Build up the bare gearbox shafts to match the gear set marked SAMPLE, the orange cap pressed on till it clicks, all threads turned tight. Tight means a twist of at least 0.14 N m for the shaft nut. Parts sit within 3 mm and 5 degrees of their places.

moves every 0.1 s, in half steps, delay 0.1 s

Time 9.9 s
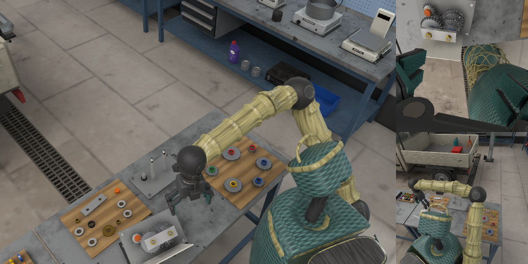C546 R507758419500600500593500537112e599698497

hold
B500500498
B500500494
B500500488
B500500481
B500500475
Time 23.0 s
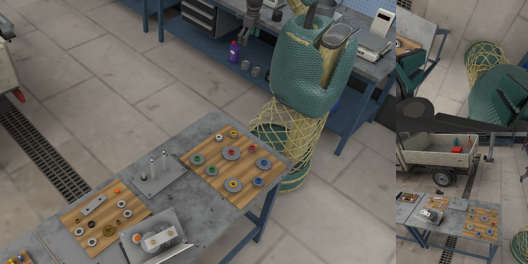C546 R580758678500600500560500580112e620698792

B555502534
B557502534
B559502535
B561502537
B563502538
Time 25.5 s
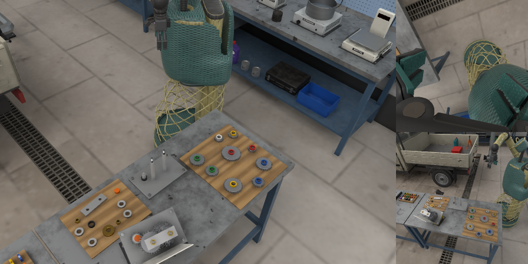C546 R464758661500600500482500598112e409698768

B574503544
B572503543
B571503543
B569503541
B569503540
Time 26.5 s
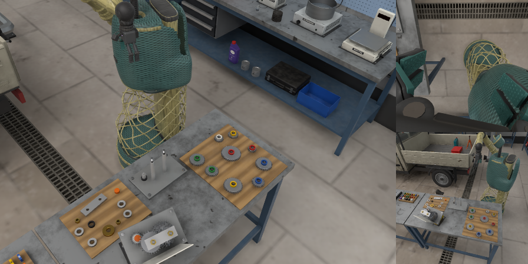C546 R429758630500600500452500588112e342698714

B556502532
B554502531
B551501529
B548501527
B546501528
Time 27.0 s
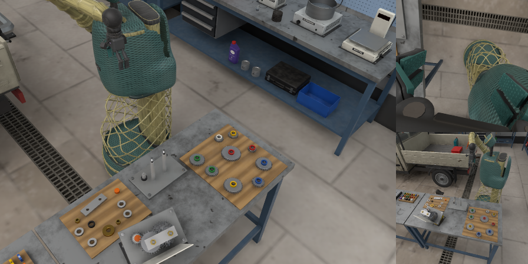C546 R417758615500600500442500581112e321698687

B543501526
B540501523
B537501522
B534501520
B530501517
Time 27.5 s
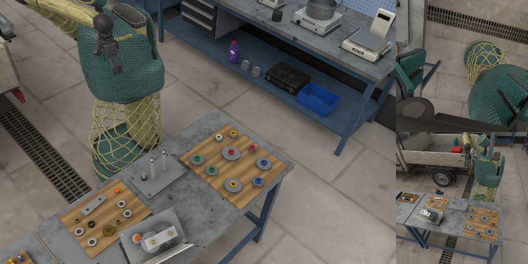C546 R411758603500600500434500575112e307698665

R500500500 B527501515
B525500513
B522500511
B518500511
B514500510
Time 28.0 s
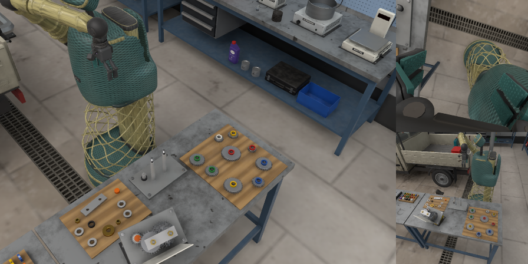C546 R406758595500600500430500571112e299698650

B511500507
B508500506
B505500504
B502500504
B501500507
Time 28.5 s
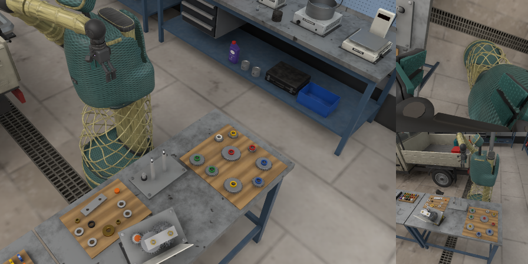C546 R405758592500600500429500570112e296698645

B501500514
B502500521
R502500499 B504500527
B505500534
B506500540
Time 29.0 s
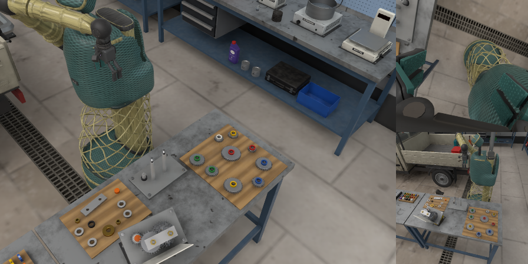C546 R410758593500600500425500566112e299698639

B507501547
B508501553
B509501558
B510501563
B511501567
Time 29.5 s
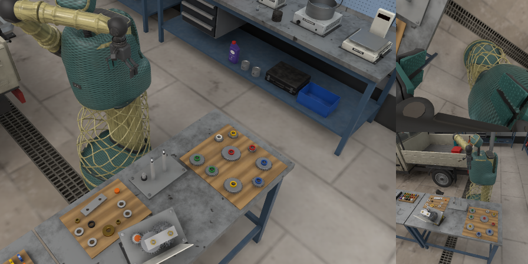C546 R427758598500600500414500551112e308698623

R503500501 B511501571
B512501576
B512501579
B512501581
B513501583
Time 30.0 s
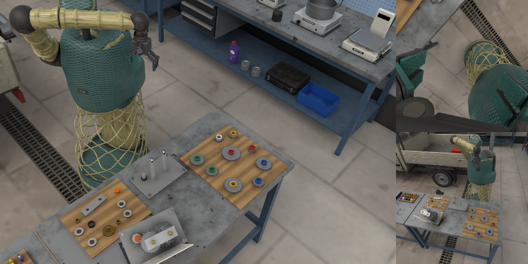C546 R448758611500600500403500526112e328698602

B513501584
B513501584
B513502585
B513502584
B512502582
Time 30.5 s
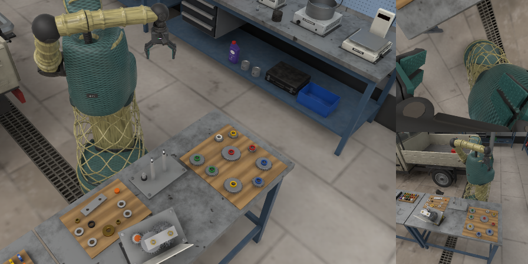C546 R468758632500600500400500494112e356698586

B512502579
B512502577
B511502573
B510502569
B510502566
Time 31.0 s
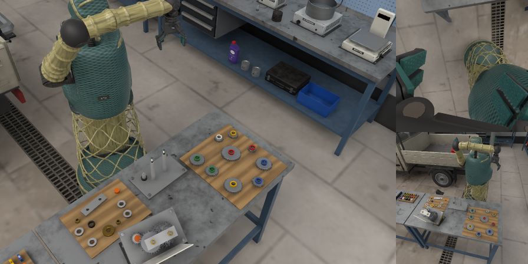C546 R480758659500600500407500463112e386698580

B509502561
B508501555
B507501550
B506501544
R499500498 B506501538
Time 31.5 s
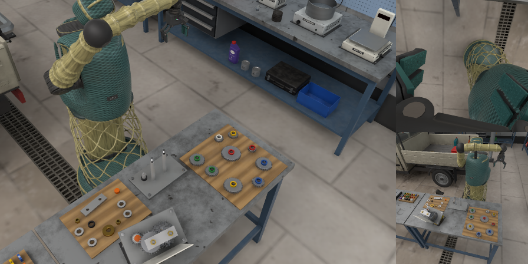C546 R483758678500600500417500444112e409698581

B505501531
B503501524
B502501518
R500498500 B501501511
hold
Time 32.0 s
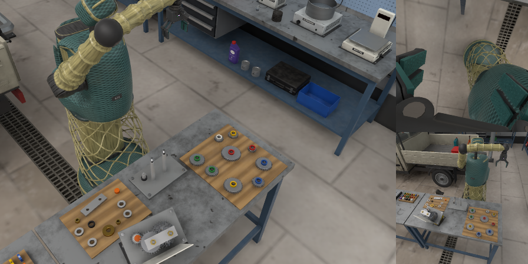C546 R483758686500600500423500436112e419698583

R499500498
hold
hold
hold
hold
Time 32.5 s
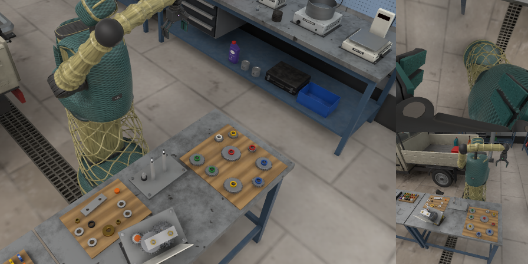C546 R483758686500600500423500436112e420698583

B500500500
R500500500
R503502496
R505502493501502497500
R509502488502502495500
R512504484501504493500
R514506481500504491500
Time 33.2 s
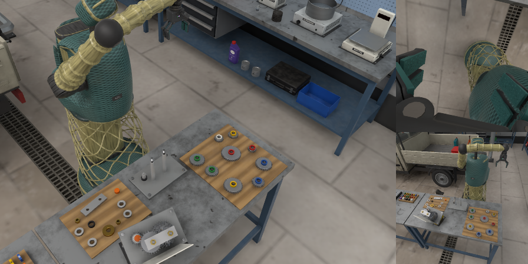C546 R484758685502600500423502437112e420698582

R517508477500504488500
R518508471502504487500
R522508465502506487500
R524510461503506485500
R525510459502506483500e472494470
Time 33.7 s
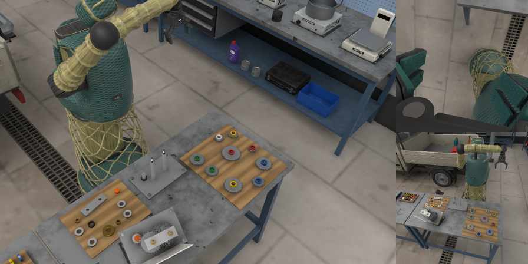C546 R488760679511599501421509440112e416698576

R527510455501506481500e469492469
R527510450503506480500e469496465
R527510446503506480500e468498459
R527512441503506480500e465500458
R526512440503504477500e461500455
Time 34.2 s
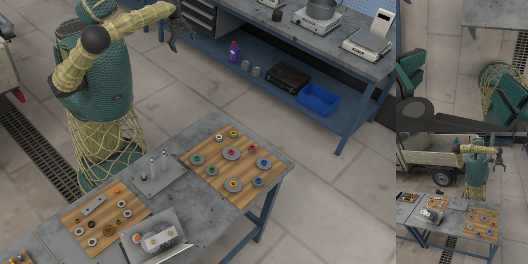C546 R497764665529596502420525445112e409697567

R524512436505504476500e458502453
R521512435505502476500e457502451
R518514433505502476500e454504450
R515514432505500476500e451506449
R510514432505500476500e448510449
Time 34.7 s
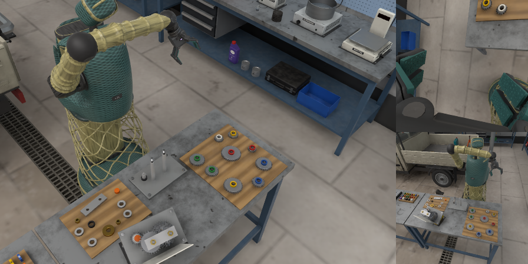C546 R502767650546588505425542449112e397698554

R506514433507498476500e446512448
R502512435507496476500e441512448
R501506436509496475500e439514449
R500500438510494474500e436516451
R500492438508492470500e432516453
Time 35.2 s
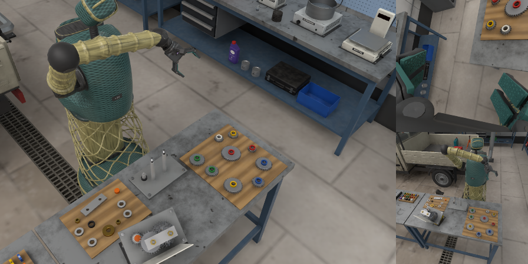C546 R504770630567574512440563451112e382701540

R502480442509492467500e433516457
R503466448510492469500e436514463
R506456453508492470500e441512469
R506448458508490468500e444512474
R503444460506488469500e447512479
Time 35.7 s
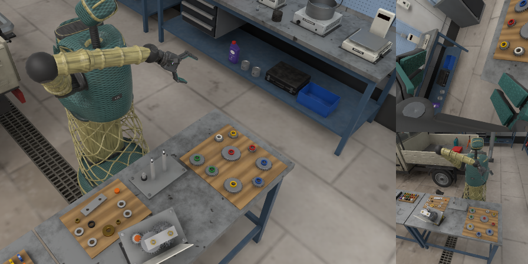C546 R505765616582553523461580453112e365705529

R498444460503486473500e448512481
R495446462502486476500e450512480
R488452463499484478500e451514482
R480460465498484480500e449516483
R473470465496482484500e449516483
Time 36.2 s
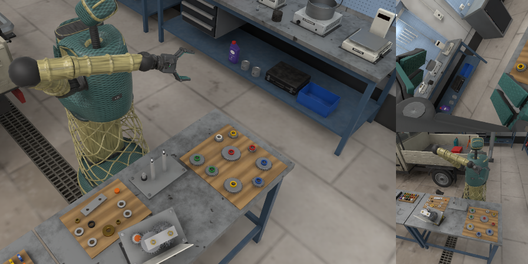C546 R504749604589528536491588453112e351708524

R470480462494482490500
R466490464492482493500
R462500461489482497500e449518487
R459508459488484500500e449520487
R458520453486486503500e448518490
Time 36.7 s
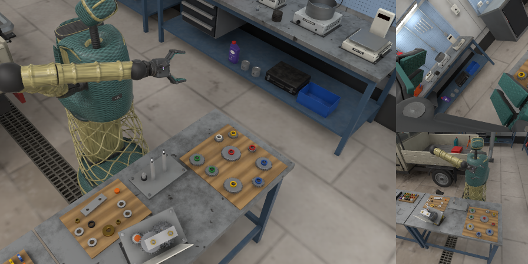C546 R495745594584523549508585447112e337712520

R456526449482488505500e449518492
R455532445480490509500e452518492
R455538440480492513500e453516494
R455546436481494515500e455516498
R454550434480496518500e457516497
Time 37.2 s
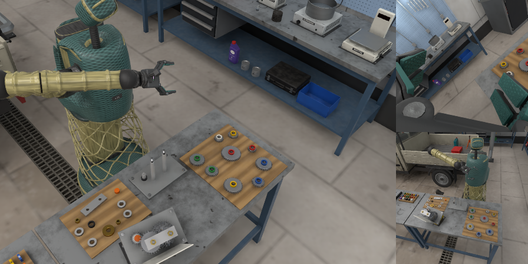C546 R483753580577536553509576436112e323718517

R453552428478500519500e457518497
R453552423477504520500e458516498
R452554419478506522500e459516500
R453550416478508522500e462516501
R454550413478510522500e464516502
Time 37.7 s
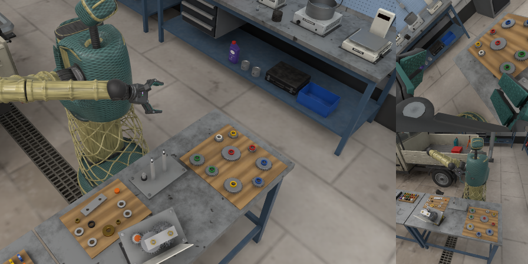C546 R471765562570555545498564424112e311724516

R452548414478512522500e466516501
R451546413479516521500e466516501
R451544413479516521500e469516501
R452540414478518519500e471516502
R453536416480518518500e472514504
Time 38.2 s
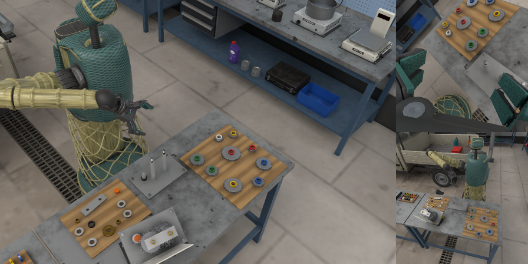C546 R458779538562574525479547414112e301730515

R452532419480518518500e474514503
R452528422482520517500e476514502
R454526425483520514500e479512503
R457522430483518514500e480512502
R458520437484518513500e482514501
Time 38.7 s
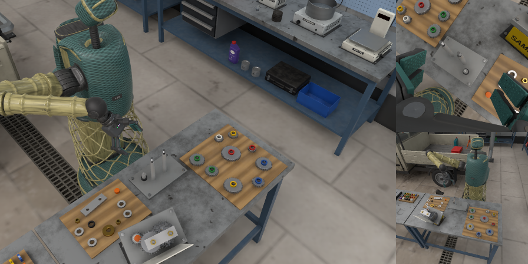C546 R443789513551586500456526414112e293736516

R460516440486518512500e483512503
R463512445487518510500e486508503
R466510451487516510500e488508502
R468508456489514509500e489508501
R472508463490512506500e489508501
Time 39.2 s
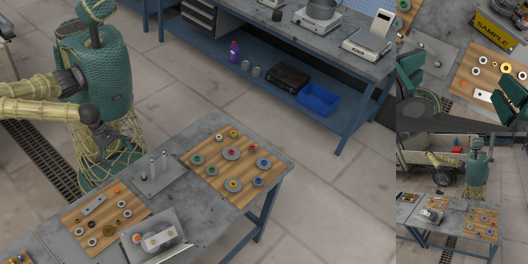C546 R433793498542589483442512419112e288740516

R478504469491510505500e491506500
R481504474493510504500e494504501
R484504479493508504500e494504501
R487502484495506503500e496504500
R491500489497504502500
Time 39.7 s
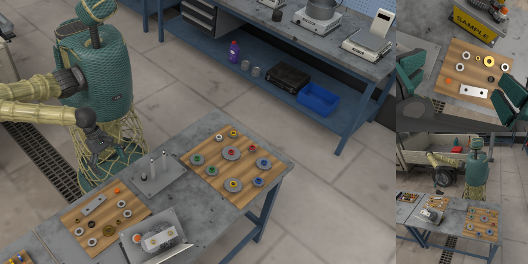C546 R426795488535589472434503425112e285742516

R496500493
hold
hold
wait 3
R502498503500502500500
hold
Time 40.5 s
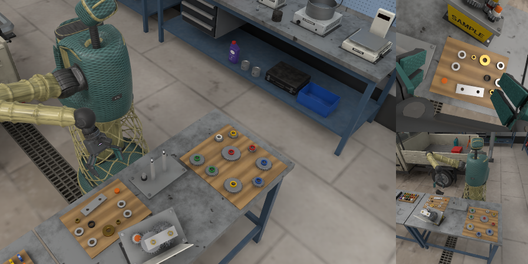C546 R424795486534589469432500427112e284742516

hold
hold
R503516498497500499460
R507538496495500496460
R511564491492498490460
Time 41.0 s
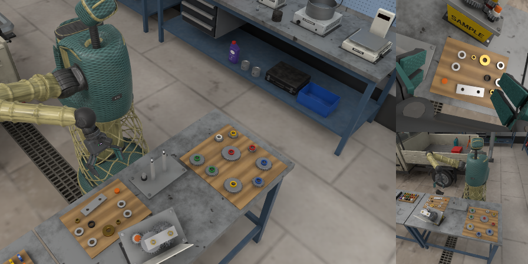C546 R424796486534589468431500427112e285742516

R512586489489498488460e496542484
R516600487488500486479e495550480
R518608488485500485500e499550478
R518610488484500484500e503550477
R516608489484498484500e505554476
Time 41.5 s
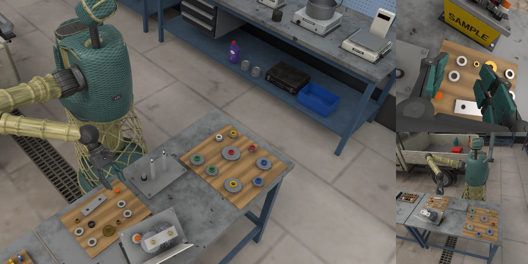C546 R428819482542581460432500427055e285752512

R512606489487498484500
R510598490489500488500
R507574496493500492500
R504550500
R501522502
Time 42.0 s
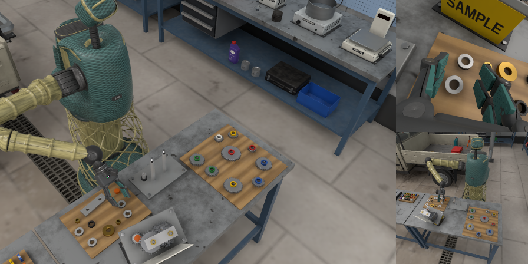C546 R431844480551572452432499426055e288764506

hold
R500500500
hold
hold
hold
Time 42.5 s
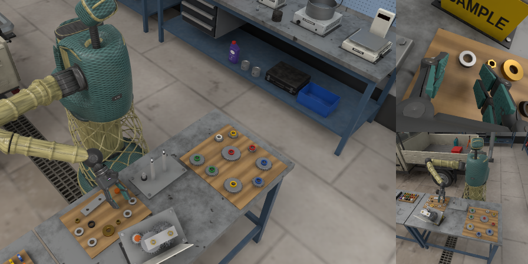C546 R431848480552571452432500426055e288766505

R515492506500498500500
R530486513500494500500
R551482522500490500500
R562484525500488500500
R550500520500492500500
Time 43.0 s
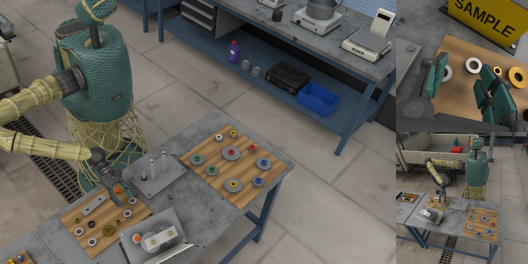C546 R437846482554571454435500424055e294762504

R527518512
R509516504
hold
hold
hold
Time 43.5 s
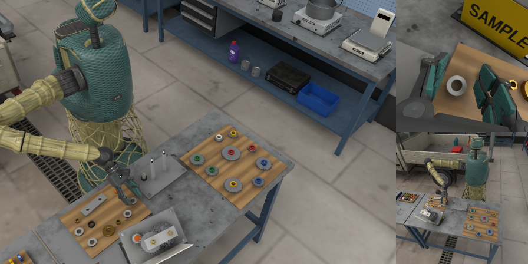C546 R444848484555571456438500421055e302761501

R501506502
R501514502
R501520502
R501518502
hold
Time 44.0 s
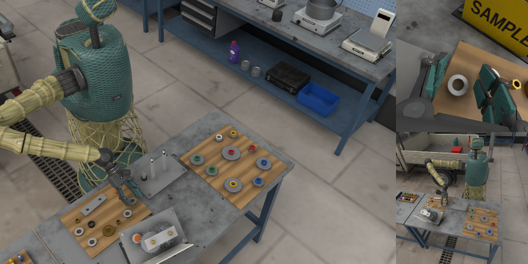C546 R445850485555571456438500421055e302762501

hold
hold
R500500500500500500470
hold
hold
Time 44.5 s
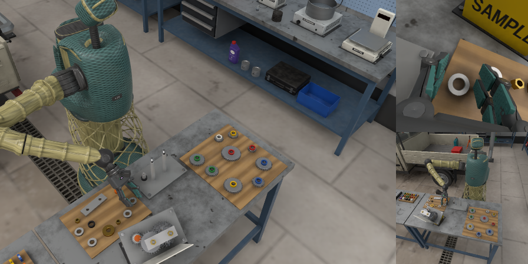C546 R445852485555571456438500421049e302763500

hold
hold
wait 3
R501482502
R502460503
R505432509
